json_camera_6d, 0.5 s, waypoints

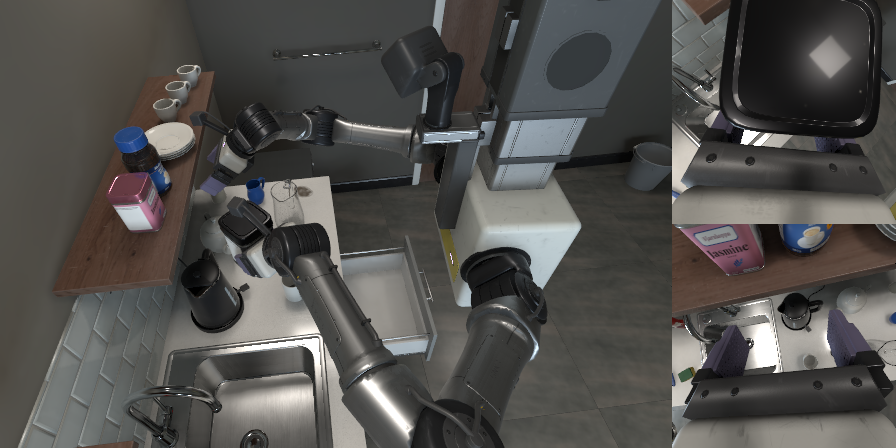R -283 -117 909, -70 50 50, -6 -75 66, 90. L -141 50 742, -50 7 86, 70 -55 45, 73. Base. Camera 2120, -5 -67 -74
{"right": {"position": [-0.283, -0.117, 0.909], "rotation": [-0.707, -0.435, -0.557, -0.063, -0.746, 0.663], "gripper": 0.090}, "left": {"position": [-0.141, 0.050, 0.742], "rotation": [-0.512, -0.829, -0.224, 0.700, -0.554, 0.450], "gripper": 0.073}, "base": [0.000, 0.000, 0.000]}

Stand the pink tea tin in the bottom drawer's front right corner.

{"right": {"position": [-0.325, -0.064, 0.871], "rotation": [-0.702, -0.437, -0.562, -0.072, -0.741, 0.667], "gripper": 0.090}, "left": {"position": [-0.141, 0.049, 0.742], "rotation": [-0.511, -0.829, -0.226, 0.701, -0.554, 0.450], "gripper": 0.063}, "base": [0.000, 0.000, 0.000]}
